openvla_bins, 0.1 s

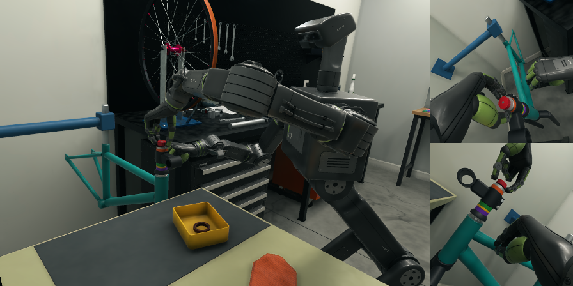R -181 91 1052, -65 74 -18, -55 -62 -56, 0, tips 14 41 124, 21 51 126, 4 50 125, -12 51 122, -28 53 109. L -168 -5 931, -7 96 28, 83 21 -52, 32, tips 15 -23 125, 23 -71 125, 6 -70 125, -10 -41 66, -22 -39 59. Base. Camera 414, 6 -96 -28

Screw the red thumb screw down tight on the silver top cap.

128 128 128 128 128 128 0 128 128 128 128 128 128 128 128 128 128 128 128 128 128 128 128 128 128 130 89 116 84 128 128 128 128 128 128 128 128 128 128 128 128 128 128 128 128 128 128
